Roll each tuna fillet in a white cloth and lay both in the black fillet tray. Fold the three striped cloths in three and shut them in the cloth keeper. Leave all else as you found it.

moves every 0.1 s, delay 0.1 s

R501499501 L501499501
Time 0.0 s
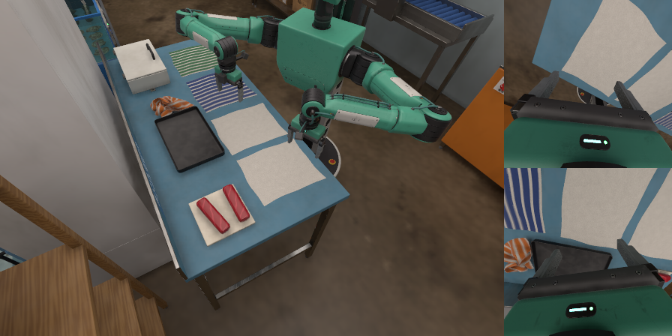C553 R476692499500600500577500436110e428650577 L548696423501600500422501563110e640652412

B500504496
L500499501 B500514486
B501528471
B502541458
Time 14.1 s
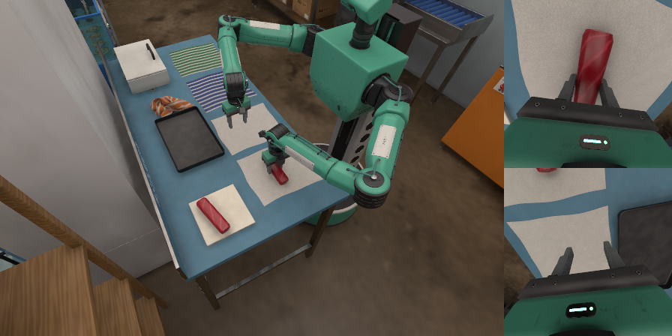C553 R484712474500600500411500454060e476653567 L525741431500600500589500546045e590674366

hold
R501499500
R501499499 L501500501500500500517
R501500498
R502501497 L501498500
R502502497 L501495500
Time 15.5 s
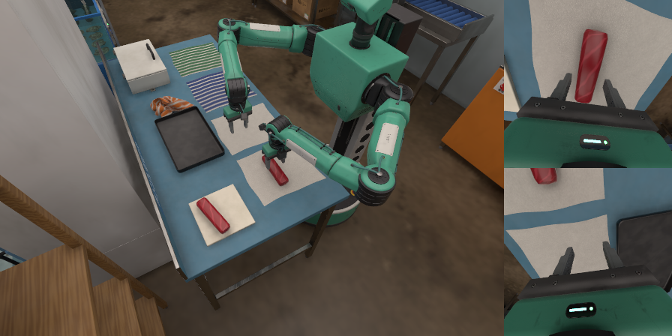C553 R485715469499600500411500454057e476654561 L524730431500600500589500546062e590669365

R506507485500500500496 L498498491e503497498
R507509482 L497500485500499500497e506498497
R507509480 L495499479e509499496
R507510479 L493500474500500500497
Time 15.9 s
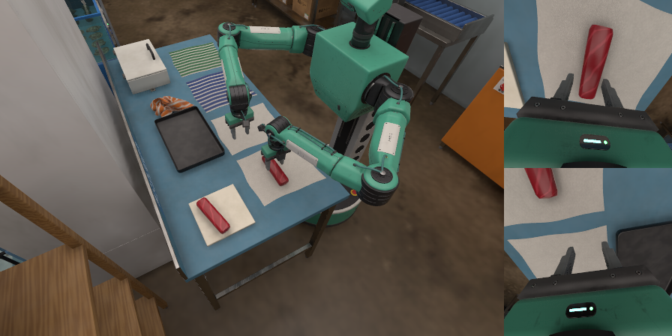C553 R487718462500600500411500454053e476656554 L523729427500600500589500546055e592668364

R507511479499500500496 L492500472
R507511480 L491500471500500500497
R507511481500500500497 L491500471
R507511482 L492500472500500500497
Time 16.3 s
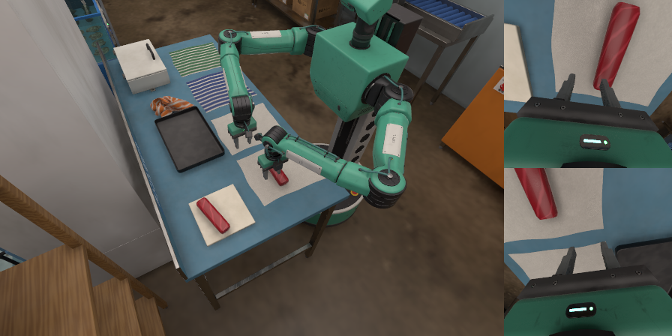C553 R490723452500600500411500454049e478659544 L519729415500600500589500546049e596668363

R506511484 L492501475
R504510488 L493501481499500501497
R503510491 L495501486
R502511494 L497503491
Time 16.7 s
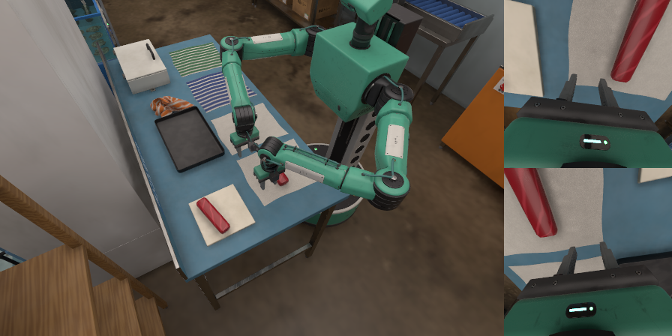C553 R492728445500600501411500454046e480662537 L516730403500600500589500546043e599669362

R502512496499500500497 L497507494
R501512497499500500497 L497511496
R500511498 L498512498e497502501
R501509499 L499511499
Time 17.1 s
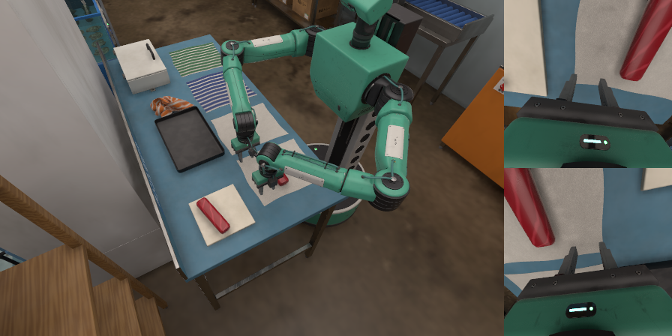C553 R493734442500600500411500454043e480665534 L514733400500600500589500546043e599670362

R501506500 L499507499
R501503500 L500504500
hold
hold
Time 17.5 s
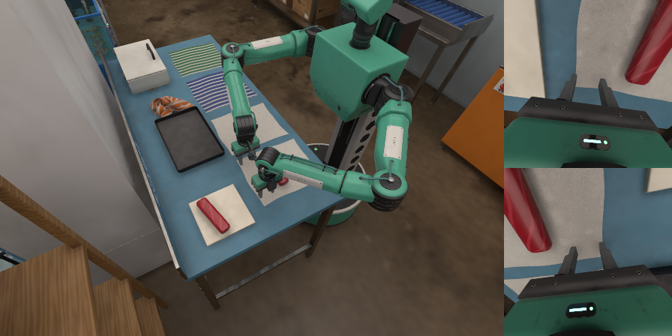C553 R493737441500600500411500454043e481667533 L514737399500600500589500546043e599671362

hold
hold
hold
L500498502
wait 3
R500501501 L500501501
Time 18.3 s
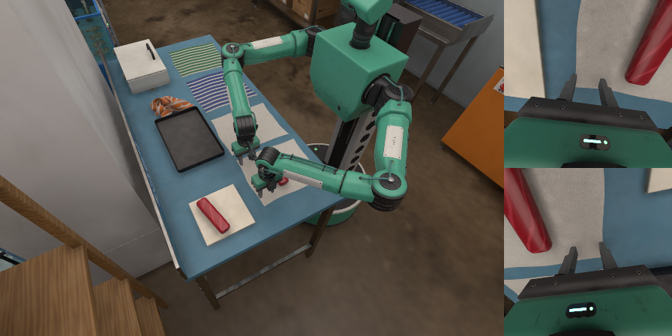C553 R493737441500600500411500454043e481667533 L514737399500600500589500546043e599671362

R500503501 L501503502
R500505501 L502506502
R500506501 L502507502
R501507501 L501507502
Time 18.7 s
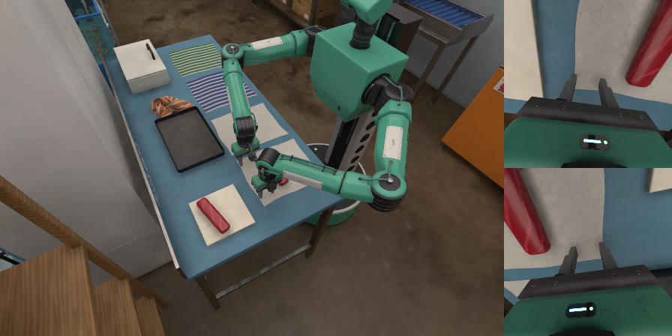C553 R493739441500600500411500454043e481668533 L514739399500600500589500546043e599672362

R500506501 L501506502
R500505501 L502505502
R500503501 L502503501
L501501501
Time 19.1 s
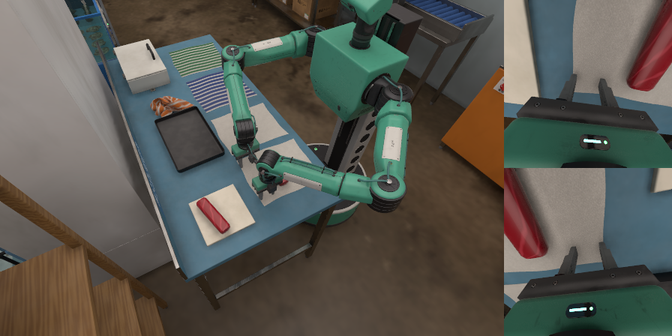C553 R493741441500600500411500454043e481669533 L514742400500600500589500546043e599673362

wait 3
L500499501
L500500501
L500501501
L500501501
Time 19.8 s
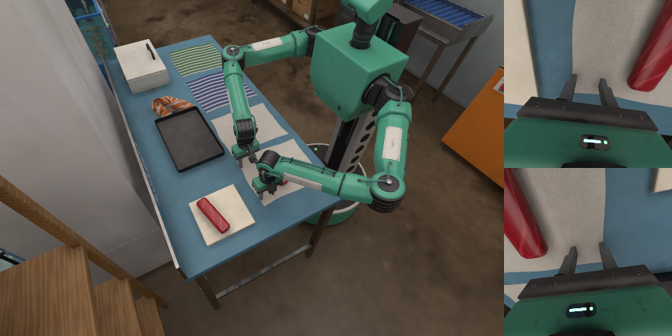C553 R493741441500600500411500454043e481669533 L514742400500600500589500546043e599673362

hold
hold
L501500501
R501501502500500500497 L501501501500500500496
Re500497498
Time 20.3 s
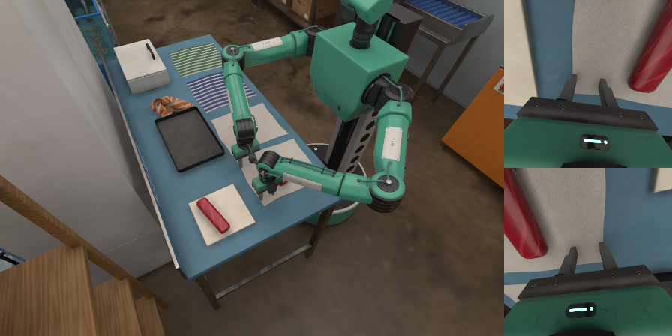C553 R493741441500600499411500454043e481669533 L514743400500600500589500546043e599674362

R502501502500500500495 L502501501500500500495
L503501502
R502501503500500500496 L502501502500500500497
R503501503 L502501502
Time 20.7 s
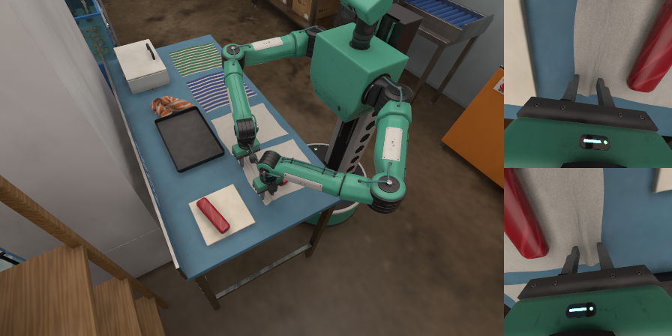C553 R493741441500600499411499454031e481668532 L515743400499600500589500546031e599674362

R503501503501500500496 L503501502500500500496
L503501502
R502501502500500500497 L503501502500500499496
R503501503 L503501502
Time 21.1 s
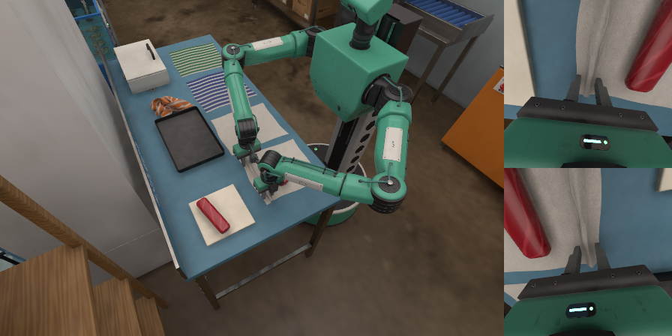C553 R494741442499600500411499454024e481668532 L516743400500600500589500546024e599674362

R502501503500500499495 L503501502500500500495
R502501502 L503501502
R502501502500500500496 L503501502500500500497
R503501503 L503501502
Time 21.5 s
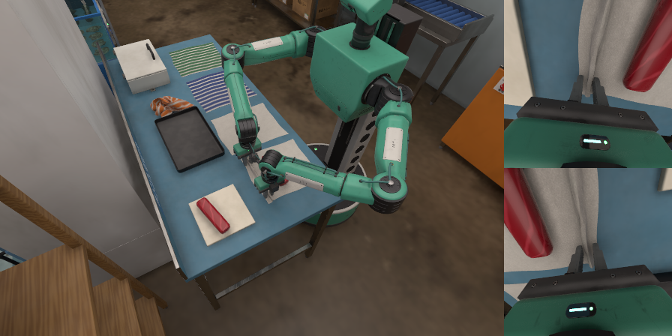C553 R495741442500600500411500454015e481668533 L516743401500600500589500546016e600674362

R503501503500500500496 L503501502500500500495
L503501502
R502501502500500500497 L503501502500500499497
R503501503 L503501502
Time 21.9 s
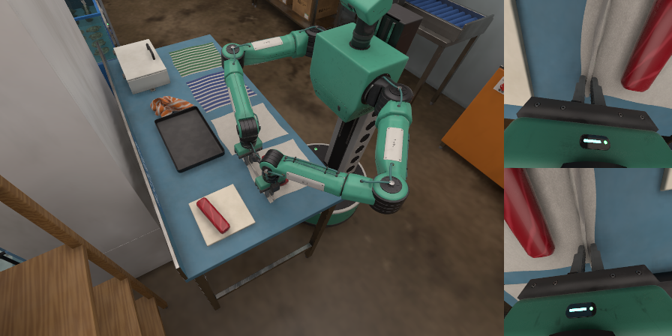C553 R496741443500600499411499454007e481668533 L517743401499600500589501546008e601674361

R503501503500500500497 L503501502500500500497
R502501503 L503501502
R502501502 L503501502
R502501502 L503501502
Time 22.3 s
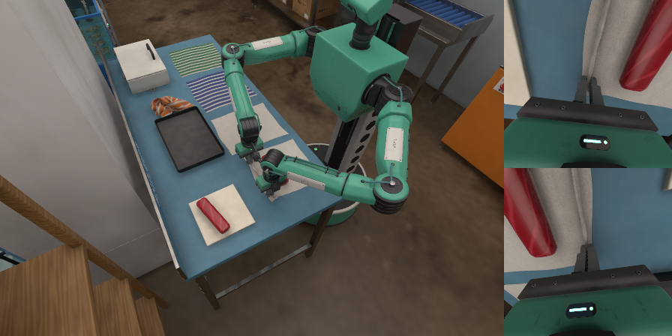C553 R496741443499600499411499454002e481668534 L518743402499600500589501546007e601674361

R503501503 L503501502
hold
hold
hold
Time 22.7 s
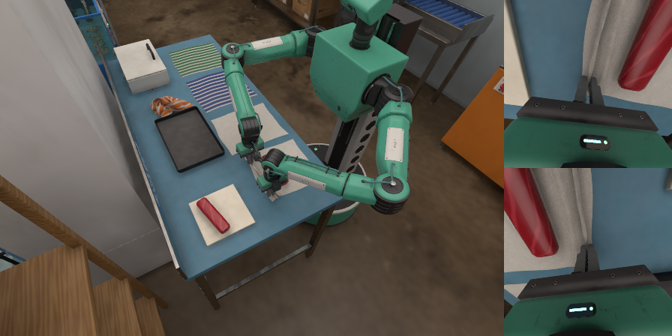C553 R497741444499600499411499454002e480667534 L519743402499600500589501546007e601674361

hold
R501497502 L502497502
R502493502500500501500 L502493502499499501500
R502489502499500503500 L503489502498499503500
R503486502498500504500 L504486503498500504500e506493498
R504487503497500505500 L504487503497500505500e506493498
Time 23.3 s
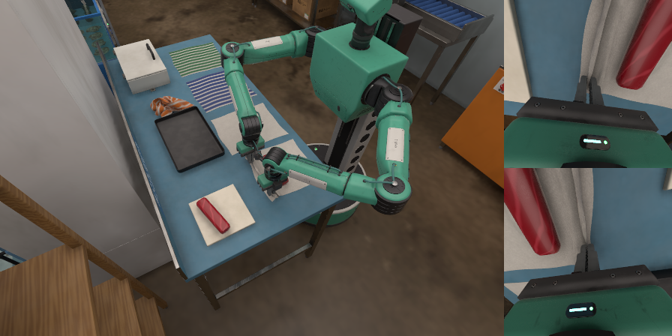C553 R498739444498600499411497454002e480666534 L519741402497600499588503547006e603673361

R505488504496500506500 L504488504497500506500e507495498
R506489505496500507500 L506489505496500507500e510495497
R506489504495500508500 L506488504495500508500e511495497
R507490505495500509500 L507490504495500509500
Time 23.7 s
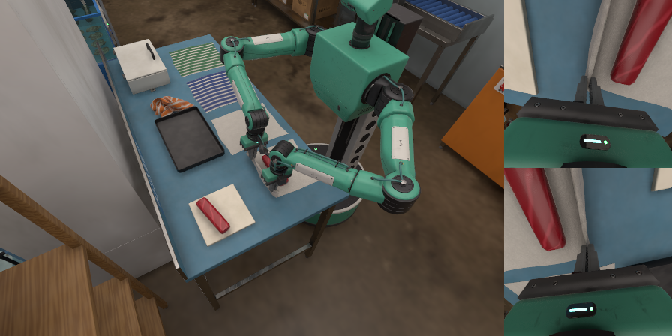C553 R499734445489599494412487454002e480661536 L521736403488599494588513546006e607670359

R508491505495500510500 L508491505495500509500
R508492505495500510500 L508492505495500509500
R508493505495500510500 L508493505494500510500
R508493506495500510500 L509494505494500510500
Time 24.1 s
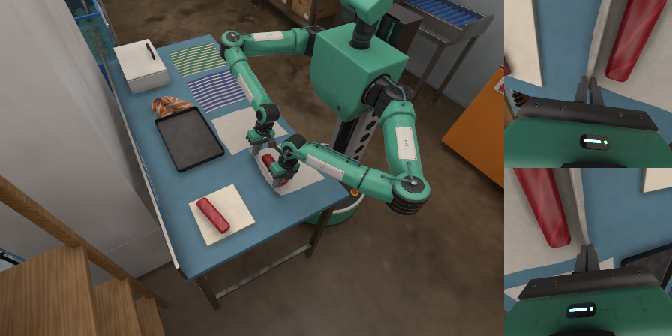C553 R503730446474596487415471456002e480656537 L524732405475596487585528545006e613669358

R509494506494500510500 L509494506494500510500
R509495506494500510500 L509495506494500510500
R509496506495500510500 L509496506494500510500
R509497506495500510500 L509498505495500510500
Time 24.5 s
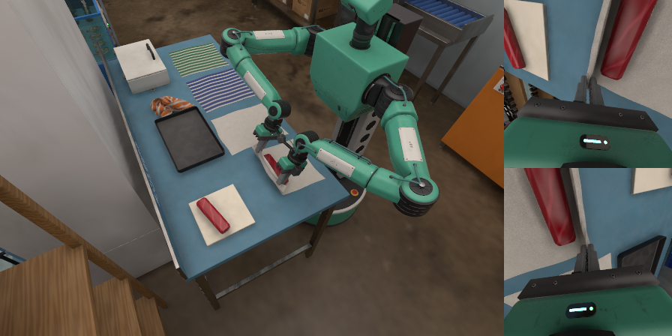C553 R506728448460589479421455459002e481652536 L528729407460589479579545541006e618670357

R509499506495500510500 L509500505495500510500
R509500506495500509500 L509501505494500509500
R509502506495500509500 L509501505494500509500
R508502506495500509500 L508502505495500508500
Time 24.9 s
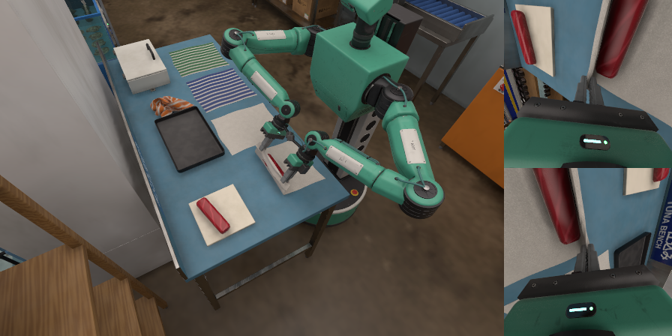C553 R510728450448581473428441462002e483651532 L532729409448581473572559537006e623673356

R508503505496500508500 L508503505496500508500
R506503504496500507500 L507503504496500507500
R506504504497500507500 L506504504496500506500
R505504505497500506500 L505504504497500506500
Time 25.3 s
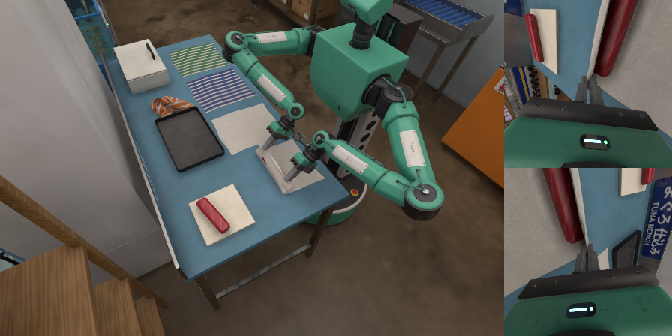C553 R513729452438572468436431467002e484652527 L535731411438572468564570533006e626677356

R505504504497500505500 L505504504497500506500
R504503503497500504500 L504504503497500504500
R503502503498500503500 L502502502498500502500
L501500502
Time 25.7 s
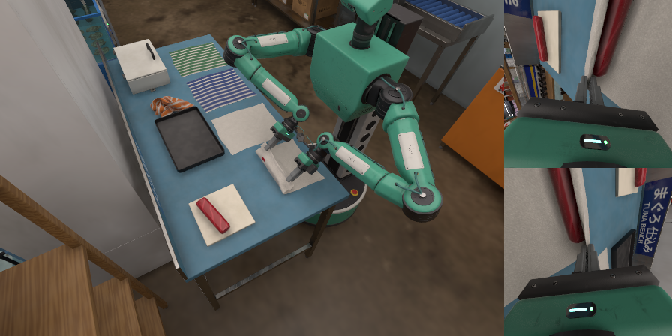C553 R515731453433565465442424470002e486654523 L537733412433565465558576530006e627681357

L501499502500500501500
L501499501
hold
hold
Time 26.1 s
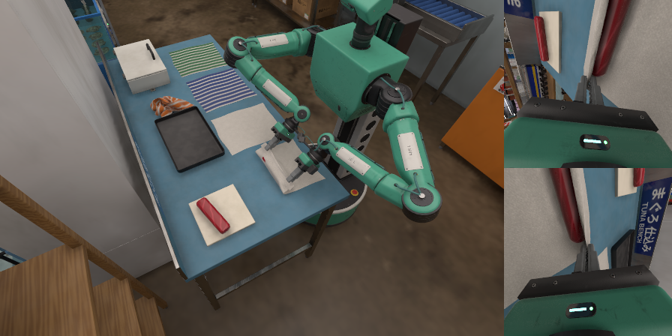C553 R516732453432564464443423470002e486655522 L537733412432564465557577530006e627681357

hold
hold
R500500502
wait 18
R500499501500500500507 L500499501500499500503
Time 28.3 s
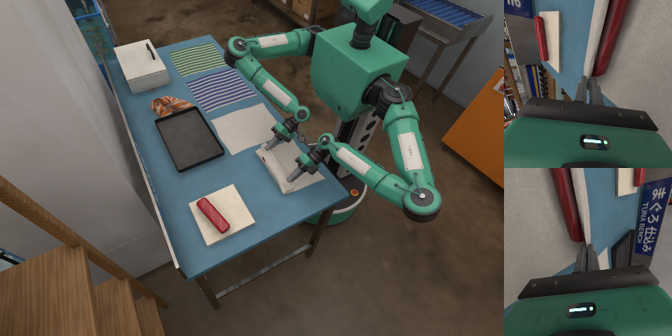C553 R515732453432564464443423470002e486655523 L537733412432564465557577530006e627681357

hold
hold
hold
R501498501500500501509 L501499501499501500509
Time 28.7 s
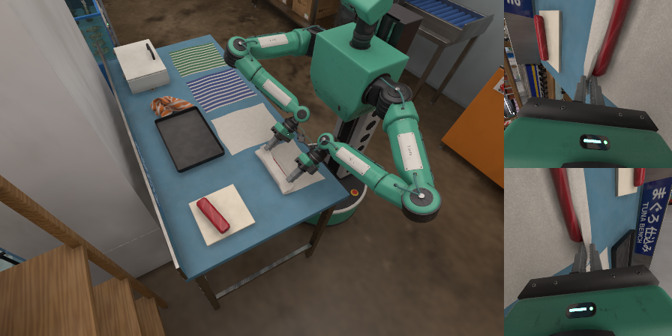C553 R515732453432564464443424470008e486655523 L537733412432564464557577530008e627681357

Le499496500
R501499501500500500509 L500498501500500500508
R500499502
R500498502
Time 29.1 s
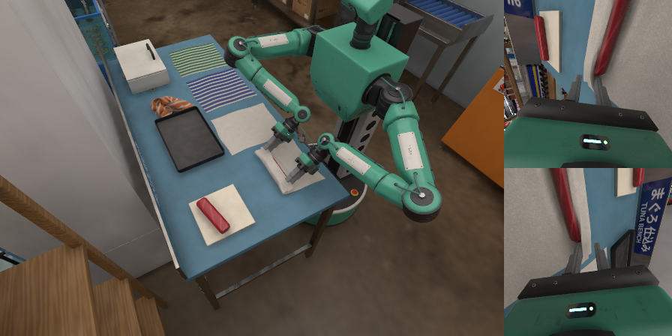C553 R516731453432564464443423470026e486655522 L537733412432564465557577530025e627680357

R503498502501500498500
R505499503502500496500 L501499501500500499500
R504499503
R502499503500500498503 L500499502500500500503
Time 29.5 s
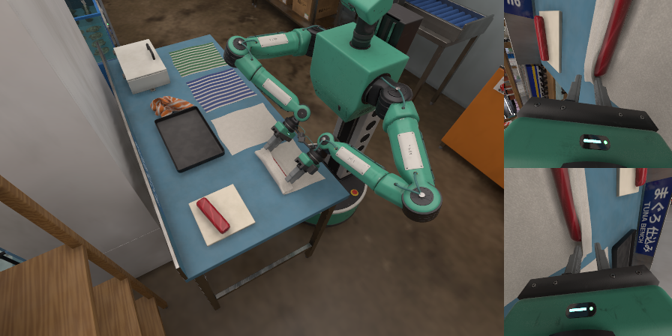C553 R516731454434567465441425469026e486654523 L537733412432565465557576530025e627680357

R501499502500500499500
hold
L501499501
hold
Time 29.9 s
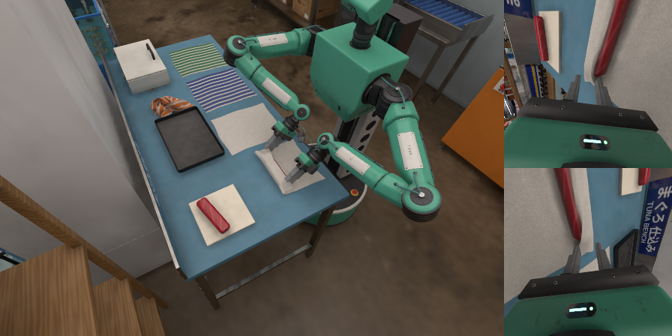C553 R517731454435568466440427468029e486654524 L537733412432565465557576530028e626680357

hold
hold
R501499501501500498503 L501498502501500497503
R502497501503500495505 L502496502503500494506
R502496502504501493500 L504495503505500491500
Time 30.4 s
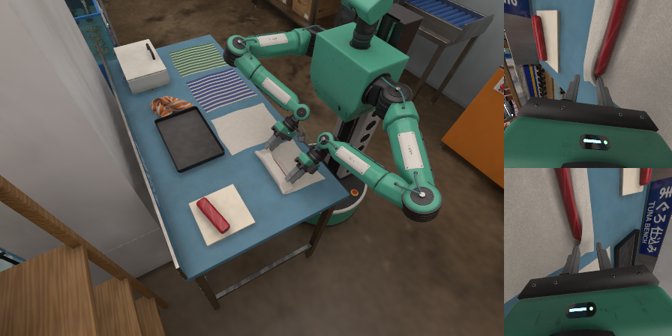C553 R517731454437570467438428468034e485654524 L537733412434567466560574531034e626680357

R503496503505501491503 L505495504506500489500
R505496503505500489500e496496511 L506495504507500488500
R505496503506500488503 L507495504507500487506
R506497503506500488500 L508496505507500487500
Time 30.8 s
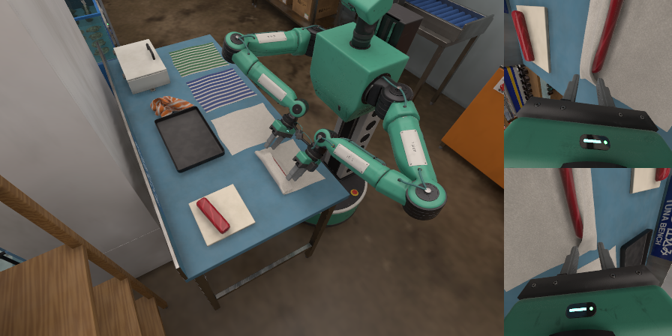C553 R519729455447580473428441463040e484653528 L539731413447580472571560537040e626675356

R506498503506500488500 L508498506507500487500
R507499504506500488500 L508499505507500487500
R509500505507500488500 L510500506507500487500
R511501506507500487500 L512500507507500487500
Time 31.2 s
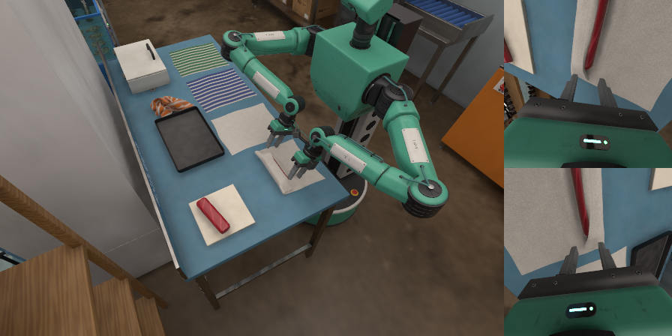C553 R521729456463591481419458458040e482654532 L543731414464591481581541542040e625671356

R513501507508500486503 L514500507508500486500
R515500508508500485500 L514500507508500485500e495494500
R516500509508500485500 L515499508508500486503e494493501
R517500509507500487500 L515499509507500487500
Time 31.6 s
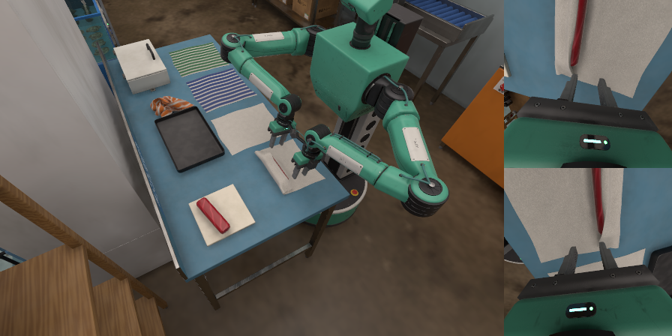C553 R527730458484598492413482455043e481657535 L549731417484598492587518546040e623669356

R516499508505500489500 L515499509506501489500
R516499508504500492500 L515500507504501492500
R514500508503500495500 L514500507502500495500
R514502508 L514502507501500497500
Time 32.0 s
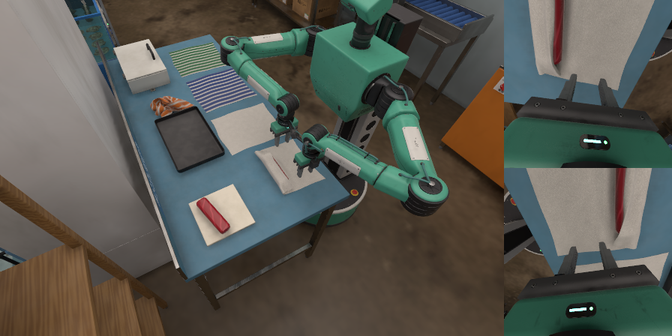C553 R534730461498600499411498454043e480661536 L555731420498600499589502546043e623668356

R514504508 L514504507
R515507508 L514507508
R515510508 L515510508
R514511508 L514511508
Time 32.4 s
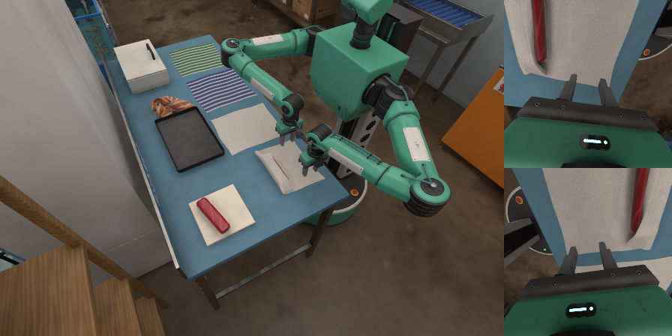C553 R540732464499600500411499454043e480662534 L561734423500600500589500546043e625670356

R513511507 L512510507
R510508506 L509508506
R507505504 L507506504
R503503503500500499500
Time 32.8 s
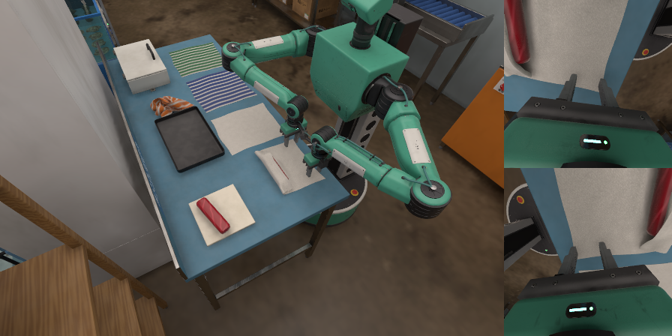C553 R545737466499600500411499454043e481665532 L566738425500600500589500546043e627672356

R501501502 L501500502
hold
hold
R500501501 L501501501
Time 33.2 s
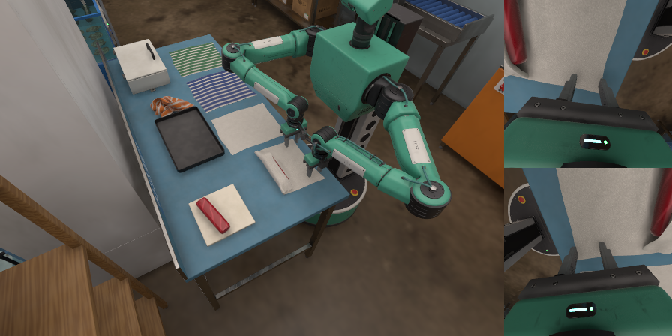C553 R545737467500600500411500454043e481666532 L566739425500600500589500546043e627672356

R500503501 L501503501
R500505501 L500505501
R500506501 L500506501
R500506501 L500506501
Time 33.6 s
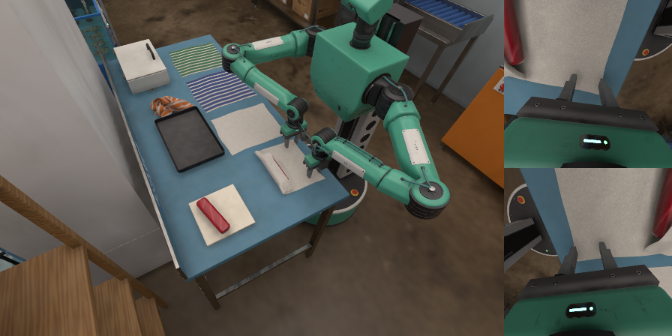C553 R545739467500600500411500454043e481667532 L566740425500600500589500546043e627673356

R500505500 L501506501
R500504500 L501505501
R500503501 L500503501
hold
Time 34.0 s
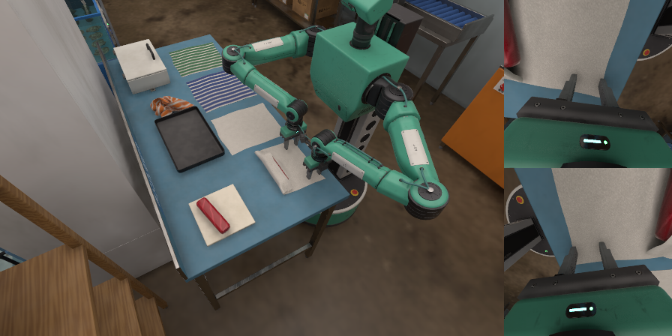C553 R545741466500600500411500454043e481669532 L566743425500600500589500546043e627674356

hold
R499501500500500500496e500497499 L499502501500499500495
R498501500500500500490e500497500 L499501500500499500490
R498501500 L498501500
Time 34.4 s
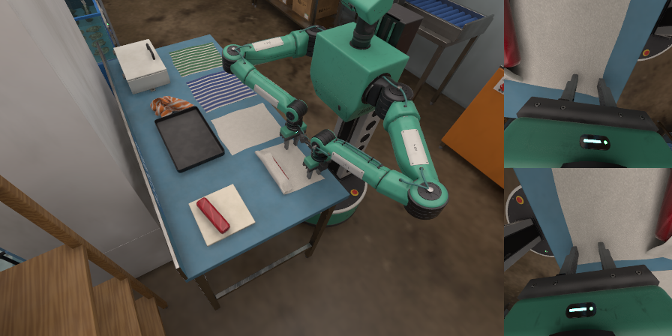C553 R545742466500600500411500454033e481668531 L566743425500600500588499547034e627675356

R498501500500500500497 L498501499500500500496
R498501500 L498501499
R498501500500500500495 L498501500500500501496
R498501500 L498501500
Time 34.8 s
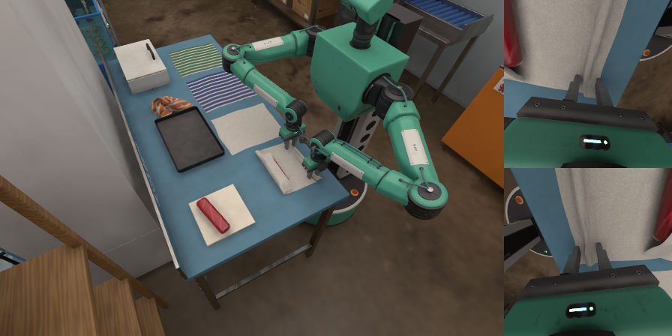C553 R544742466500600500411500454025e481668532 L565743425500600500588499547026e627674356

R498501501500500501496 L498501500500500500495
R497501501 L498501500
R497501500500500500496 L498501500500500500496
L497501500
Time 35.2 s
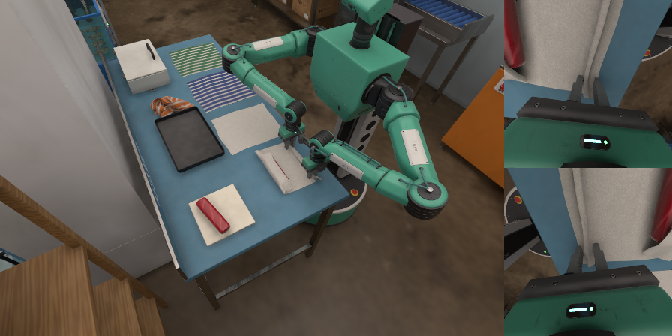C553 R543742465500600500411500454017e481668532 L565743424500600500588499547017e626674356

R498501500500500500495 L497501500499500500496
R498501500 L498501499
R498501500500500500496 L498501499500500500496
R497501500 L498501500
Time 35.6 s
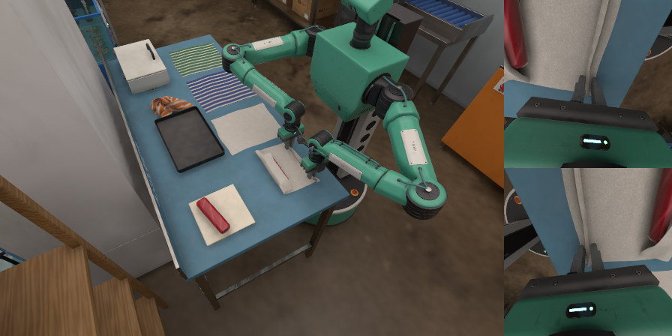C553 R542742465500600500411500454008e481668532 L564743424501600500588499547009e625674356

R497501500500500500497 L498501500500500501497
R498501500 L498501500
R498501500 L498501499
R498501500 L498501499
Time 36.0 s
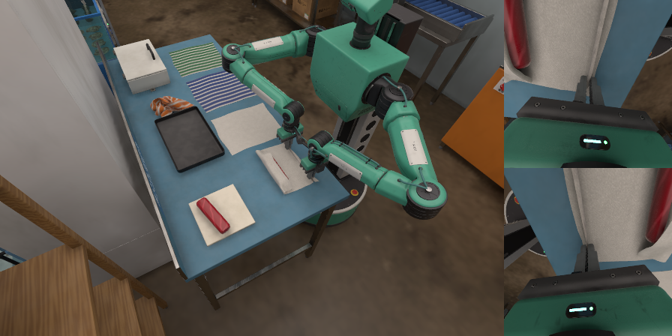C553 R541742464500600500411500454002e481668533 L563743423500600500588500547007e626674356

R498501500 L498501500
L498501500
hold
hold
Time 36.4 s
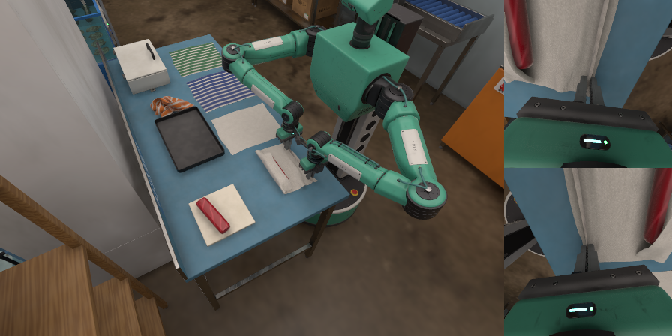C553 R541742464500600500411500454002e481668533 L562743423500600500588500547007e625674356

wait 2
R498495501 L499496501500500499500e498496499
R497490501501500499500 L498490500e496492500
R497485500 L497484500501500498500
R496482500501500498500 L497481500502500497500
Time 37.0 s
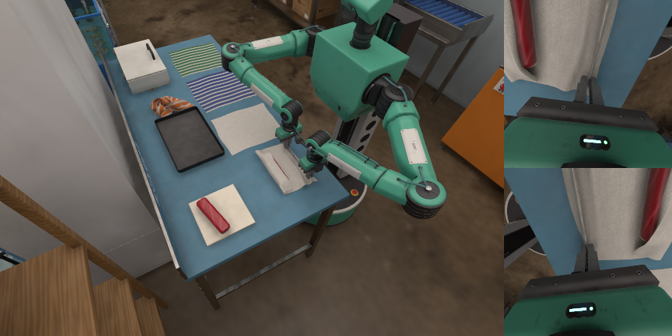C553 R540739464501600501411502454002e481667533 L561740423501600501589499547007e624673356

R495480499502500497500 L495480499502500497500
R494482498502500496500 L494482498502501496500
R492482497502501495500 L493482497502501495500
R491482497503500494500 L492482497503500495500
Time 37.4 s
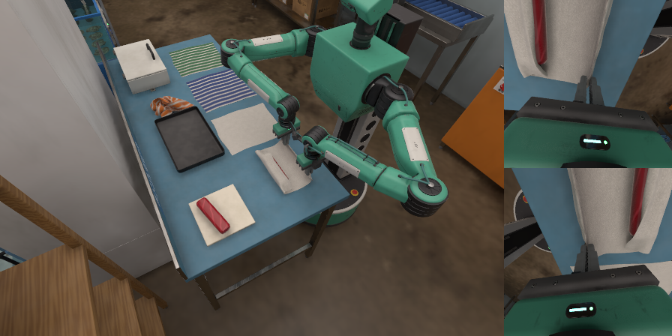C553 R537731463506600503412507454002e480664535 L559732421507600504588492546007e623669356

R490483496503500494500 L490483496503500494500
R490485495503500494500 L490484496503500494500
R489487495504500494500 L489486496503500493500
R488487495504500493500 L488487495504500493500
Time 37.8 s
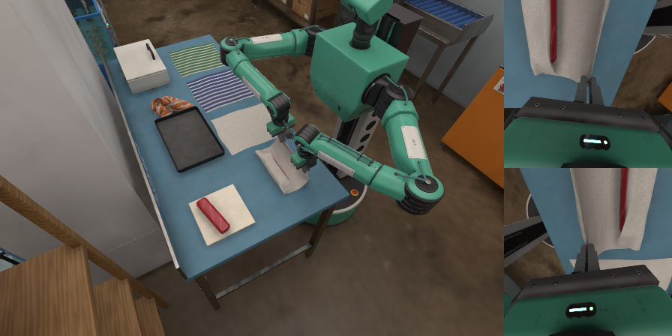C553 R533724460516598508413518455002e479663537 L554725419516598509587482545006e619667357

R487488495504500492500 L487488494504500492500
R487489495504500492500 L487489494504500492500
R486491494505500492500 L486491494504500492500
R486494493505500492500 L486493494505500492500e480497505
